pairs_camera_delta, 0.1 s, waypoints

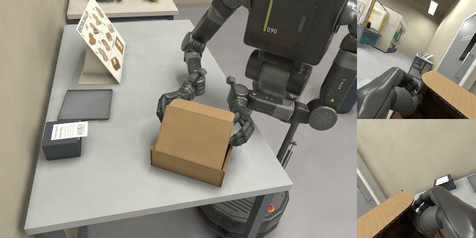R -31 0 966, -4 84 -54, -94 -21 -25, 0, tips 19 43 122, 22 61 126, 3 52 124, -12 51 122, -28 53 109. L 164 60 918, -64 67 -37, -68 -26 69, 0, tips 17 -42 123, 20 -59 125, 3 -53 125, -12 -51 121, -28 -53 109. Base. Camera 1551, 4 -76 -65

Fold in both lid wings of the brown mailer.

R: position x=+3 y=+4 z=+4 rotation rx=+1.0 ry=-0.3 rz=-0.9 thumb thumb_x=-5 thumb_y=+23 thumb_z=-12 index index_x=-2 index_y=-17 index_z=-7 middle middle_x=+2 middle_y=-11 middle_z=-6 ring ring_x=+0 ring_y=+1 ring_z=+0 little little_x=+0 little_y=+0 little_z=+0 | L: position x=-2 y=+1 z=+1 rotation rx=+0.7 ry=+0.8 rz=+0.3 thumb thumb_x=-4 thumb_y=-23 thumb_z=-11 index index_x=+0 index_y=+14 index_z=-6 middle middle_x=+2 middle_y=+15 middle_z=-9 ring ring_x=+0 ring_y=-1 ring_z=+0 little little_x=+0 little_y=-1 little_z=+0 | base forward=+0 left=+0 turn_left=+0.0
